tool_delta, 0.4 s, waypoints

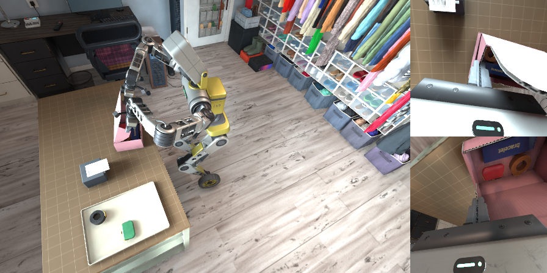R -445 918 945, -39 92 -10, 23 -1 -97, 2. L -384 924 727, -39 92 -10, -28 -1 96, 2. Base. Camera 1104, 5 80 60, 100 -6 0

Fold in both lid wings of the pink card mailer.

R548499528498456501499 L454499530499544499498 B500500500
